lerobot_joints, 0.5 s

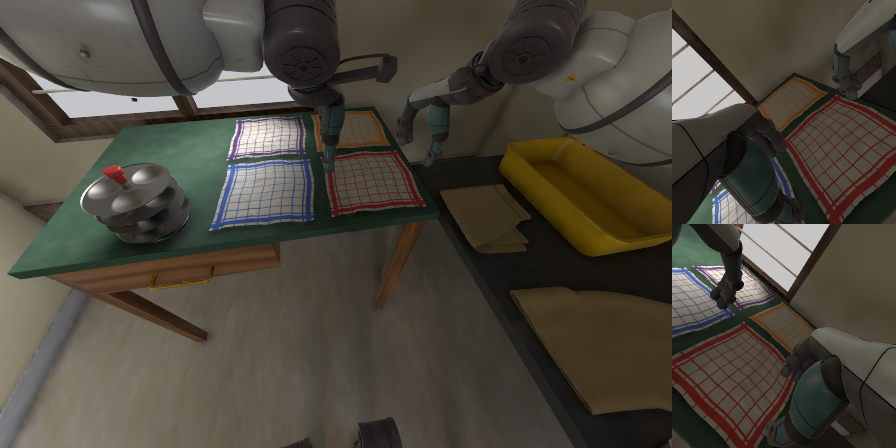R joints 100 70 -51 127 -113 79 -138, 661 -289 935, -1 0 -100, 98 19 -1, 70, tips 21 14 153, 30 103 155, 6 106 154. L joints 144 27 -99 119 67 -75 83, 667 -88 952, 0 0 -100, -97 24 0, 77, tips 21 -9 153, 30 -106 155, 5 -106 154. Torso joints 287. Base. Head -12 52. Camera 250 -15 1230, 61 -12 -78, -20 -98 0
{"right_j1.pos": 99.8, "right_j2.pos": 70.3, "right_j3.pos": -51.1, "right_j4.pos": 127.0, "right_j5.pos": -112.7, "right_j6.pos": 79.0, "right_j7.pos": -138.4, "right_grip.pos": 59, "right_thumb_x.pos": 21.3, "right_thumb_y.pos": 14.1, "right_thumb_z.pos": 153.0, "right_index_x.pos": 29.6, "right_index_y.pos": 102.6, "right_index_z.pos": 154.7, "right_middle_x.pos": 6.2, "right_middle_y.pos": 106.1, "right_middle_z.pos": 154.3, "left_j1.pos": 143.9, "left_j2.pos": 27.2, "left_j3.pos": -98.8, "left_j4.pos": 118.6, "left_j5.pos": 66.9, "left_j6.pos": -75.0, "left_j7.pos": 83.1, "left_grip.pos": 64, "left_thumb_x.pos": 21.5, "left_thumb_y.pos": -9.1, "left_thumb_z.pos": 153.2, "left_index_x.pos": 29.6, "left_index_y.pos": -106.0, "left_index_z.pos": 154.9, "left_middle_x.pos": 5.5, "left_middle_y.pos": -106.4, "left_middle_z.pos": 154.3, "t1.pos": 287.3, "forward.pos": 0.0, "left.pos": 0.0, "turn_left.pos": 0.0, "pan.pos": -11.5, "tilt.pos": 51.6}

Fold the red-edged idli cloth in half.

{"right_j1.pos": 97.4, "right_j2.pos": 68.2, "right_j3.pos": -52.9, "right_j4.pos": 123.8, "right_j5.pos": -118.4, "right_j6.pos": 77.3, "right_j7.pos": -136.4, "right_grip.pos": 47, "right_thumb_x.pos": 21.4, "right_thumb_y.pos": 21.0, "right_thumb_z.pos": 153.0, "right_index_x.pos": 29.5, "right_index_y.pos": 92.6, "right_index_z.pos": 154.8, "right_middle_x.pos": 5.7, "right_middle_y.pos": 97.3, "right_middle_z.pos": 154.3, "left_j1.pos": 140.6, "left_j2.pos": 24.7, "left_j3.pos": -101.2, "left_j4.pos": 114.3, "left_j5.pos": 62.7, "left_j6.pos": -73.2, "left_j7.pos": 84.0, "left_grip.pos": 36, "left_thumb_x.pos": 22.0, "left_thumb_y.pos": -25.2, "left_thumb_z.pos": 152.2, "left_index_x.pos": 29.6, "left_index_y.pos": -91.3, "left_index_z.pos": 154.0, "left_middle_x.pos": 5.6, "left_middle_y.pos": -93.2, "left_middle_z.pos": 153.9, "t1.pos": 287.0, "forward.pos": -0.1, "left.pos": 0.1, "turn_left.pos": 0.0, "pan.pos": -11.6, "tilt.pos": 51.6}
